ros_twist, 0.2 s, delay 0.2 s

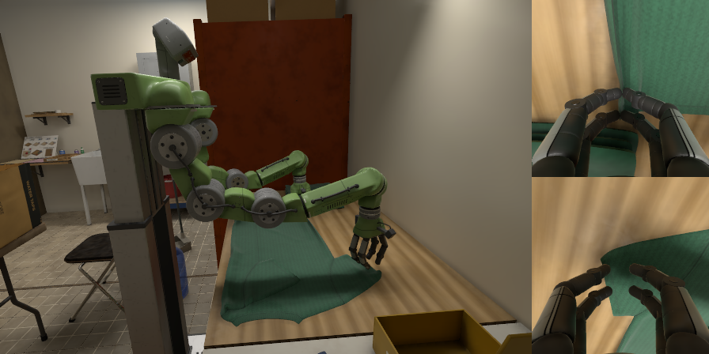R 620 -182 52, 2 0 -100, -92 -39 -2, 25, tips 19 -21 147, 18 20 147, -18 20 146, -18 -20 146. L 503 308 33, 5 0 -100, -100 1 -5, 0, tips 18 9 144, 18 -6 143, -18 -7 143, -18 7 143. Base. Camera 273 -935 533, 5 97 -25, 100 -6 -5

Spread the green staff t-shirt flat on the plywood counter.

right_twist: {linear: {x: 0.003, y: 0.006, z: -0.031}, angular: {x: 0.00, y: 0.01, z: 0.21}}
right_gripper: {position: 0.037}
right_thumb: {thumb_x: 0.000, thumb_y: -0.010, thumb_z: 0.000}
right_index: {index_x: 0.000, index_y: 0.008, index_z: 0.000}
right_middle: {middle_x: 0.000, middle_y: 0.008, middle_z: 0.000}
right_ring: {ring_x: 0.000, ring_y: -0.008, ring_z: 0.000}
left_twist: {linear: {x: 0.000, y: 0.000, z: 0.000}, angular: {x: 0.00, y: 0.00, z: 0.00}}
left_gripper: {position: 0.000}
left_thumb: {thumb_x: 0.000, thumb_y: 0.000, thumb_z: 0.000}
left_index: {index_x: 0.000, index_y: 0.000, index_z: 0.000}
left_middle: {middle_x: 0.000, middle_y: 0.000, middle_z: 0.000}
left_ring: {ring_x: 0.000, ring_y: 0.000, ring_z: 0.000}
cmd_vel: {linear: {x: 0.000, y: 0.000}, angular: {z: 0.00}}
